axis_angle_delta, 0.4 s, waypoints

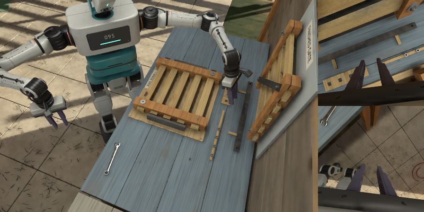R 391 -331 129, 1 0 -100, 0 -100 0, 36. L 533 519 103, 25 18 -95, 57 -82 0, 36. Base. Camera 1058 -94 1023, -55 21 -81, 35 94 0

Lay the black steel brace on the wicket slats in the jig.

right position: 0.0 0.0 0.0
left position: 5.8 7.8 -1.0; rotation: 0.33 -0.36 0.87 14.3
base: 0.0 0.0 0.0
